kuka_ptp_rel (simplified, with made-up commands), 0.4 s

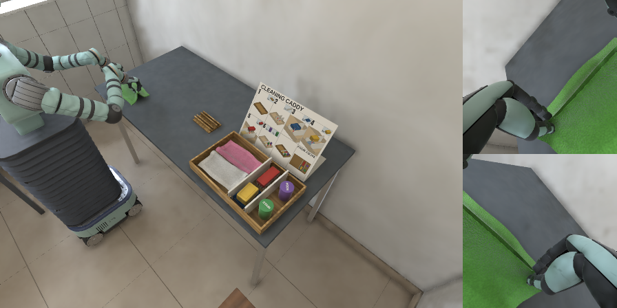R joints 47 22 -51 93 45 -99 93, 518 -41 863, 0 0 -100, 100 -1 0, 3, tips 12 30 104, 14 46 104, 5 46 105. L joints 36 30 -38 101 45 -95 78, 520 134 863, 0 0 -100, -100 1 0, 2, tips 13 -27 105, 18 -42 105, 2 -42 105. Torso joints 287. Base. Camera 16 -1331 1858, 44 44 -78, 71 -71 0

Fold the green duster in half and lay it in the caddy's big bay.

R: PTP_REL {A1 3.09, A2 0.51, A3 4.34, A4 4.28, A5 7.75, A6 -9.53, A7 1.96}
R: GRIP(0.0)
L: PTP_REL {A1 3.44, A2 -0.26, A3 4.06, A4 3.91, A5 7.78, A6 -10.55, A7 2.73}
L: GRIP(0.3)
